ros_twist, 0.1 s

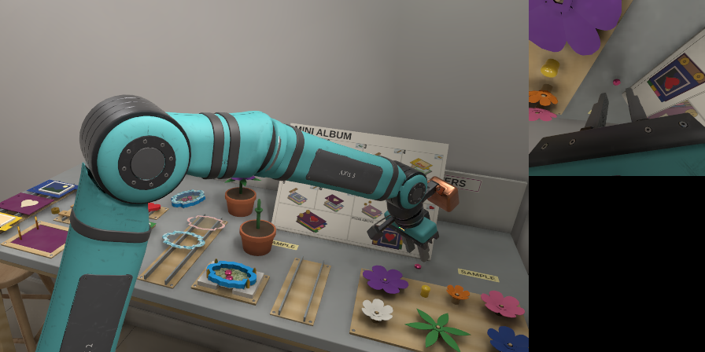R 550 -657 55, 29 -39 -87, 80 60 0, 32. Camera -315 -360 595, 91 8 -40, 11 -99 5

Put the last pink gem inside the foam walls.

twist: {linear: {x: 0.023, y: -0.033, z: -0.077}, angular: {x: 0.00, y: 0.00, z: 0.00}}
gripper: {position: 0.025}
